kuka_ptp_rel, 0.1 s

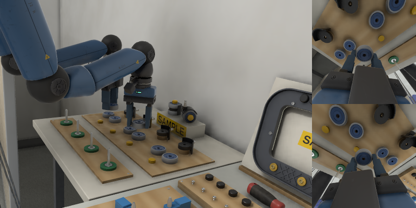R joints -16 14 93 0 -107 -33, 499 -94 84, 0 0 -100, 76 -65 0, 49. L joints -12 12 96 0 -107 -40, 497 128 85, 1 0 -100, -79 -62 -1, 49. Torso joints 755. Base. Camera 19 -932 417, 52 81 -27, 85 -53 7

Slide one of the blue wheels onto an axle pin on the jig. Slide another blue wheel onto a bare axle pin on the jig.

R: PTP_REL {A1 -0.98, A2 -1.75, A3 2.39, A4 -0.20, A5 -0.49, A6 4.69}
R: GRIP(38.7)
L: PTP_REL {A1 0.69, A2 -2.03, A3 2.70, A4 0.50, A5 -0.66, A6 3.33}
L: GRIP(39.1)
